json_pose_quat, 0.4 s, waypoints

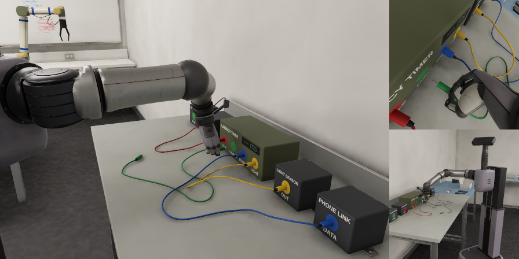R 587 -285 856, 51 12 -85, -69 -53 -49, 0, tips 14 30 90, 16 44 91, 6 38 53, -8 36 47. Base. Camera -349 -632 1292, 86 39 -33, 41 -91 -1
{"arm": {"position": [0.587, -0.285, 0.856], "rotation": [0.180, -0.849, 0.452, -0.207], "gripper": 0.000, "thumb": [0.014, 0.030, 0.090], "index": [0.016, 0.044, 0.091], "middle": [0.006, 0.038, 0.053], "ring": [-0.008, 0.036, 0.047]}, "base": [0.000, 0.000, 0.000]}

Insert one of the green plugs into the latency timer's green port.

{"arm": {"position": [0.600, -0.299, 0.858], "rotation": [0.180, -0.850, 0.445, -0.215], "thumb": [0.016, 0.041, 0.085], "index": [0.018, 0.034, 0.085], "ring": [-0.008, 0.035, 0.048]}}
